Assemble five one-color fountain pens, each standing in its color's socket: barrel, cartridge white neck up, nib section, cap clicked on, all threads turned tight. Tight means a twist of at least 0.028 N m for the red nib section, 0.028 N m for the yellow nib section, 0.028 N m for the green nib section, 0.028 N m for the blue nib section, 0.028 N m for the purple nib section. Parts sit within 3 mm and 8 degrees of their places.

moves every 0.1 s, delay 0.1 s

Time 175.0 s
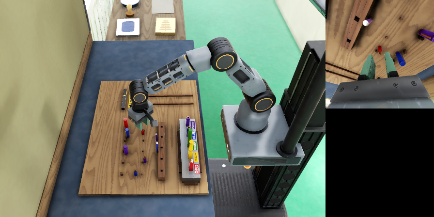C547 R473757462501600500431500428027e550671474

hold
R500500499500499500500
hold
hold
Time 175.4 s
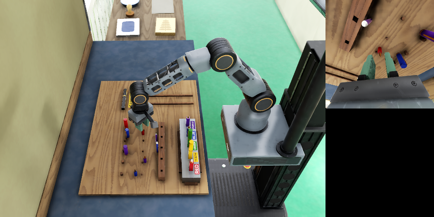C547 R473757462501600500431500427027e550671474

hold
R500507500501501501500
R500514500
R501518499
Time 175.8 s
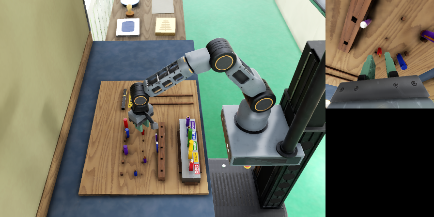C547 R473760462500600501431500428027e549672474

R501519500
R500516500
R499511500
R500505500
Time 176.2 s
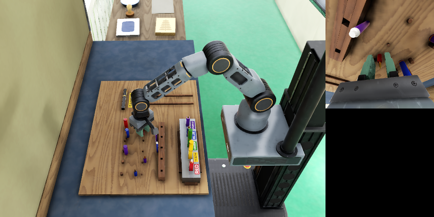C547 R473767462500600501431500428027e547674473

hold
hold
R500500500500500500482
hold
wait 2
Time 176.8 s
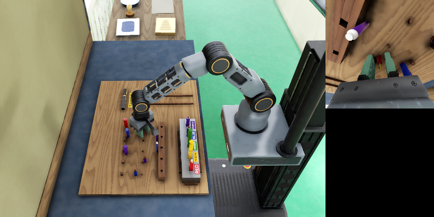C547 R474767462500600501431500428027e547674473

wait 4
R500500500500500500497
R500500500500500500497
R500500500500500500497
R500500501500500500497
R500500501500500500497
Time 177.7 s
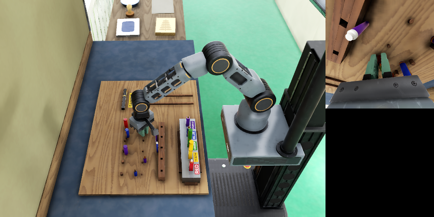C547 R474767462500600501431500428011e547674473

R500500500500500500497
R500500500500500500497
R500493499500499500497
R501481499500499500497
R506469494500495500497
